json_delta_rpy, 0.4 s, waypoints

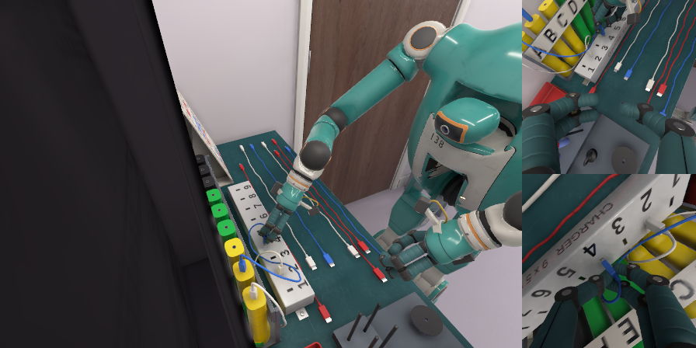R 618 -120 78, 65 9 -75, 45 75 48, 0, tips 0 -3 143, 12 13 147, -12 0 143. L 468 105 160, 43 -48 -77, -89 -37 -27, 24, tips 0 21 129, 12 -20 131, -12 -20 131. Base. Camera 808 253 633, -34 -68 -65, -88 47 -4

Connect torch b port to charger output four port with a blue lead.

{"right": {"position": {"x": 1.3, "y": -2.6, "z": -15.9}, "rotation": {"roll": 2.5, "pitch": 0.8, "yaw": 0.2}, "thumb": {"thumb_x": 0.0, "thumb_y": 24.3, "thumb_z": -16.5}, "index": {"index_x": 0.0, "index_y": -25.1, "index_z": -12.0}, "middle": {"middle_x": 0.0, "middle_y": -16.1, "middle_z": -9.5}}, "left": {"position": {"x": 0.7, "y": -0.1, "z": 0.4}, "rotation": {"roll": -0.2, "pitch": 0.0, "yaw": 0.0}, "thumb": {"thumb_x": 0.0, "thumb_y": 0.3, "thumb_z": 0.1}, "middle": {"middle_x": 0.0, "middle_y": -0.1, "middle_z": -0.1}}, "base": {"forward": -1.0, "left": -0.9, "turn_left": 0.0}}
